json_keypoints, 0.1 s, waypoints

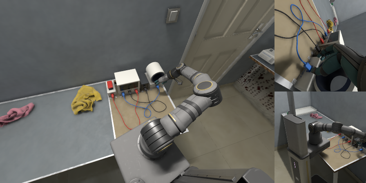R 398 -321 100, 31 -11 -95, 32 95 -1, 36, tips 13 15 105, 18 64 105, 3 64 105. Base. Head -30 54. Camera 2 120 777, 51 -29 -81, -50 -86 0
{"arm": {"points": [360.6, -307.4, 213.5, 388.4, -347.4, 100.3, 406.6, -294.0, 99.9], "thumb": [12.6, 14.9, 104.6], "index": [18.2, 63.6, 105.3], "middle": [3.1, 64.2, 105.3]}, "base": [0.0, 0.0, 0.000], "head": [-0.528, 0.947]}

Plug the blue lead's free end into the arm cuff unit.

{"arm": {"points": [342.4, -296.3, 279.0, 360.3, -343.7, 165.4, 391.4, -286.1, 165.1], "thumb": [12.5, 11.8, 104.6], "index": [18.2, 67.7, 105.3], "middle": [3.1, 67.1, 105.3]}, "base": [0.3, -0.2, 0.000], "head": [-0.526, 0.947]}
